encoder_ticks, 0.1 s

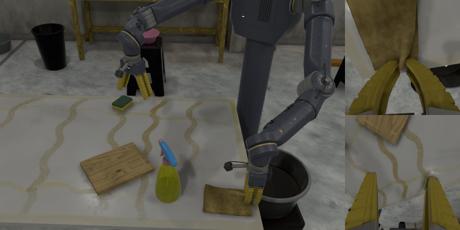R joints 72 26 -67 73 112 -123 78, 710 -205 203, 0 0 -100, 10 -100 0, 110. L joints 59 26 -56 42 88 -97 -19, 736 379 9, 0 0 -100, -85 -53 0, 16. Camera 1504 650 902, -63 -52 -57, -64 77 0
2866,2347,1289,2874,3325,653,2939,110,2715,2347,1412,2527,3044,942,1837,16

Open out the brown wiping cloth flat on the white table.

2866,2347,1289,2874,3325,653,2939,110,2716,2345,1412,2522,3042,945,1834,10
